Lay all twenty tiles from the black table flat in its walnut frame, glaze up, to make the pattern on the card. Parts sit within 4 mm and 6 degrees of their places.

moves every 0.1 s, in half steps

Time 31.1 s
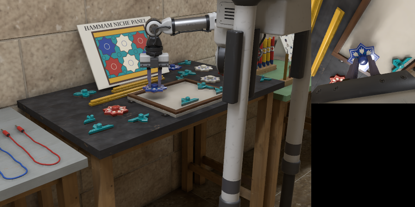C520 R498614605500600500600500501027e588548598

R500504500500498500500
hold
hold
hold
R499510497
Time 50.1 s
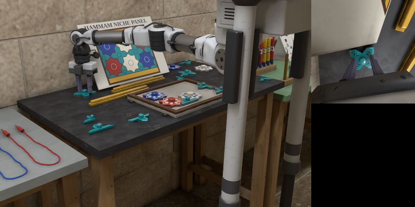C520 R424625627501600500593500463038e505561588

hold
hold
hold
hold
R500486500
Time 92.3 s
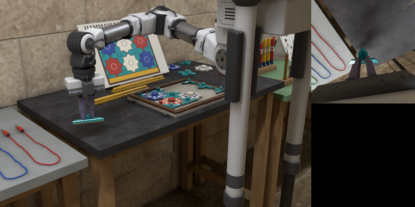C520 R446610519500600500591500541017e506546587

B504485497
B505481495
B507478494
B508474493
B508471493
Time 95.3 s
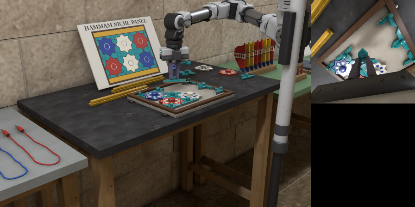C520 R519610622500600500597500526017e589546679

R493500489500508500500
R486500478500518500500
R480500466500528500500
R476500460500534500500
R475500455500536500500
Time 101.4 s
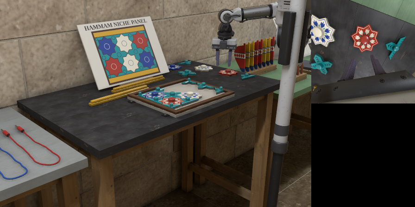C520 R583614689500600499595500468044e673547677

R542516549503494499500
R528514535503496499500
R515508518
hold
hold
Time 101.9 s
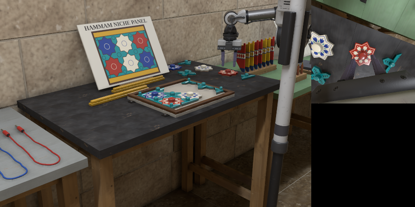C520 R590617697500600500596500471044e677549674

hold
hold
R499518502
R499532502
R499534502
R500528500e499522504
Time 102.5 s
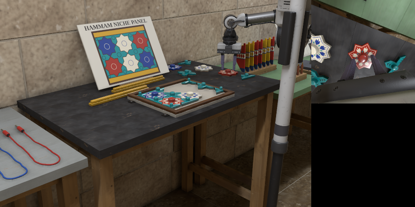C520 R590622697500600500596500471044e677551675

R500516500
hold
hold
R500500500500500500481
hold
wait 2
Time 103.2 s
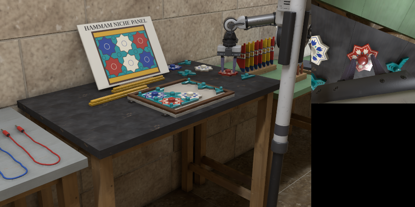C520 R590625697500600500596500471043e677553675

hold
hold
R500494500
R498474499
R495452496
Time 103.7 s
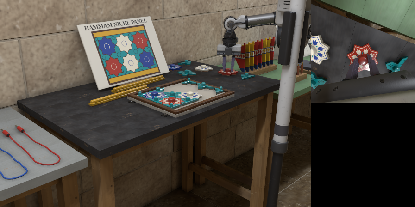C520 R590622697500600500596500471027e677552675

R477440475
R454444450
R439462432500502500500
R433480426
R430492421
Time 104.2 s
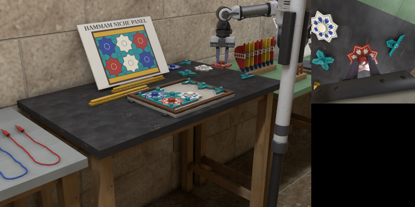C520 R578611684500600500595500470027e667545679

R428496420
R428498422498502499500
R428498422
R430500421499502502500
R430500421
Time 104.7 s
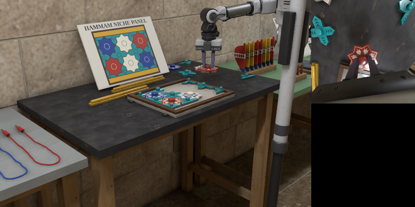C520 R558610662501600500595499469027e645542686

R429500423500502500500
R429500425
R434500428
R442502435499500502500
R456502451499502502500
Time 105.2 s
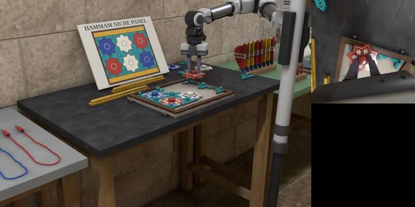C520 R540611642501600500595499468027e618540686

R468504465
R483512481
R496520494
R500516500
hold
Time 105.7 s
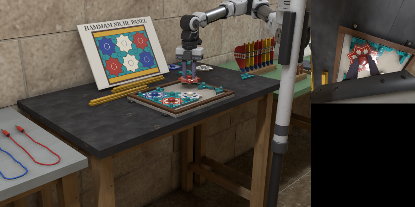C520 R536614637500600500594500467027e611542685

hold
hold
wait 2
R500510500
R499520502
R499526502
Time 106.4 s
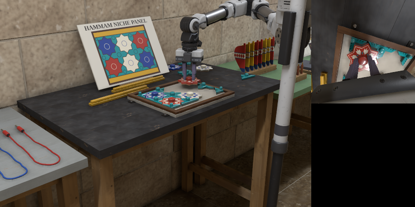C520 R536617637500600500594500467027e611543686

R500526500
R503522499
R500516500500500500511
hold
hold
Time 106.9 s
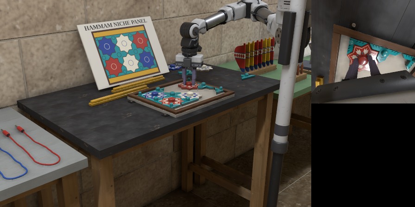C520 R536622637500600500594499467036e610545686

hold
R502496501
R502476505
R505456517
R516460550
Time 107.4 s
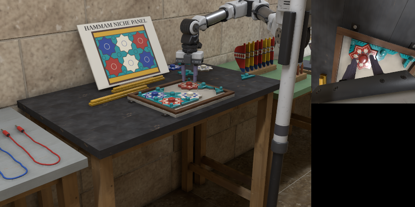C520 R537617639500600500594500467038e612543686

R528474584500498500506
R534486603
R535494605
R533498607
R533498607500498500500
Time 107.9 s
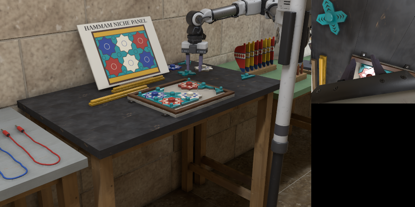C520 R545613665500600500595500468044e632543687

R535500605
R535502605
R534502605
R534502605503498499500
R534504605
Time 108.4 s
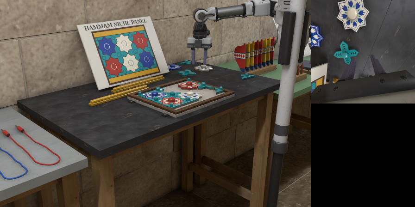C520 R554613694500600499595500470044e644546687

R534506605
R530510597
R526516583500498500500
R522518565
R516514546
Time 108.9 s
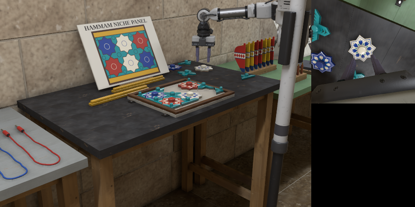C520 R562616718500600499596499471044e646550687

R507508523502500501500
hold
hold
hold
hold
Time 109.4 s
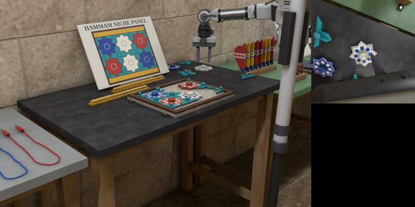C520 R563617721500600500596500471044e646551687

R500516500
R500532500
R500536500
R500528500
R500516500
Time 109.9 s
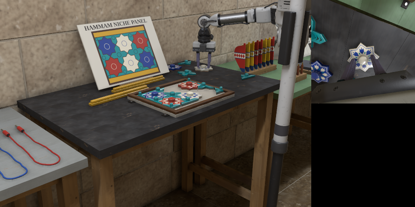C520 R563625721500600500596500471044e646554688

hold
hold
R500498500500500500480
hold
R500500500
hold
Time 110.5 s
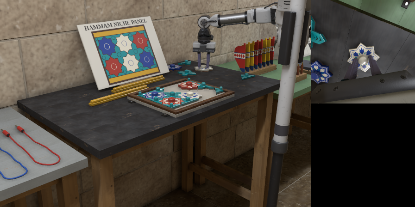C520 R563625721500600500596500471027e646554688

hold
hold
R500496500
R500474500
R496450492
R483440462500498500500
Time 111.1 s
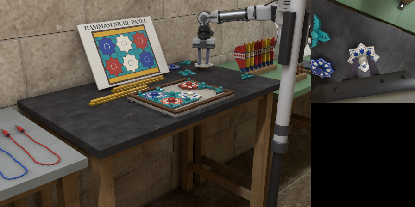C520 R562618720500600500596500471027e646551687

R469444432500494500500
R459462412500492500500
R455482404500490500500
R453494399500490500500
R453496399500492500500
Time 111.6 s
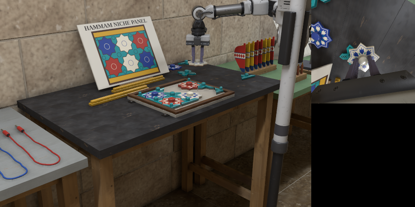C520 R551611695500600500598500479027e641545687

R453496397498492499500
R454496400498490499500
R454498400500490500500
R453500399500490500500
R453500399498490499500
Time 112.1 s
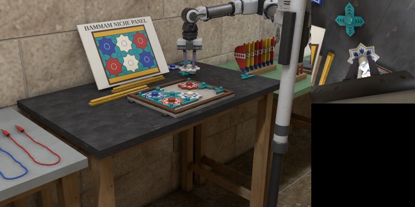C520 R538610667501600500599499487027e627543687

R453500399498492499500
R454498400499492502500
R455498398499490502500
R453500399500490500500
R454502400500490500500
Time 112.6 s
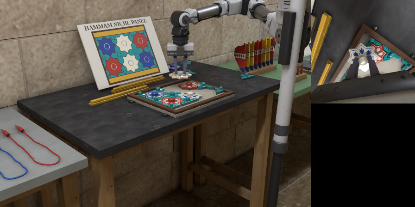C520 R525610639501600500600499496027e606541684

R458502407500492500500
R462500419500494500500
R469500436497494501500
R480504455
R489514477500498500500
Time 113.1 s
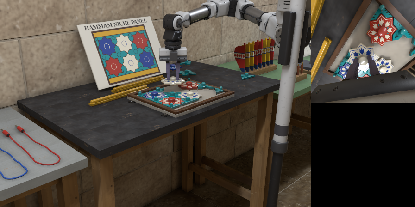C520 R518612621500600500600500501027e588542677

R496522492
R500516500
hold
hold
hold
hold
